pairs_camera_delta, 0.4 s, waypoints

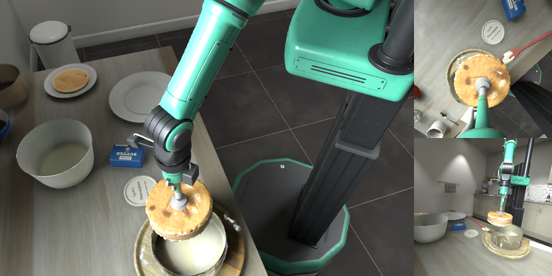R -64 151 769, 0 62 79, 41 -72 56, 0. Camera 870, -1 -62 -78

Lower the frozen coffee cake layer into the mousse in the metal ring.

position x=+16 y=+47 z=-25 rotation rx=-0.3 ry=-0.1 rz=+0.0
